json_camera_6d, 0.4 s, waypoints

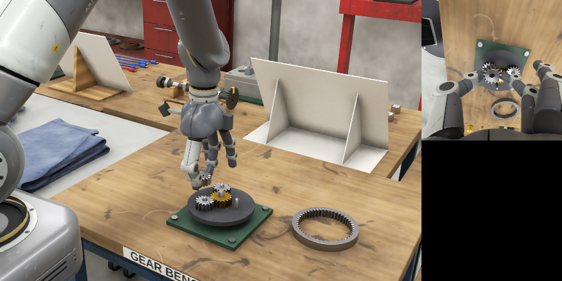R -17 74 1104, -2 91 42, 43 -37 82, 33, tips 0 -29 175, 30 94 176, 0 28 178, -30 94 177. Base. Camera 1500, 1 -91 -42
{"arm": {"position": [-0.017, 0.074, 1.104], "rotation": [-0.901, -0.194, 0.388, 0.434, -0.371, 0.821], "gripper": 0.033, "thumb": [0.000, -0.029, 0.175], "index": [0.030, 0.094, 0.176], "middle": [0.000, 0.028, 0.178], "ring": [-0.030, 0.094, 0.177]}, "base": [0.000, 0.000, 0.000]}

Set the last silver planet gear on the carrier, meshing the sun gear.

{"arm": {"position": [0.052, 0.089, 1.096], "rotation": [-0.830, -0.240, 0.504, 0.558, -0.347, 0.754], "gripper": 0.018, "thumb": [0.000, -0.003, 0.166], "index": [0.030, 0.094, 0.176], "middle": [0.000, -0.012, 0.160], "ring": [-0.030, 0.094, 0.177]}, "base": [0.000, 0.000, 0.000]}
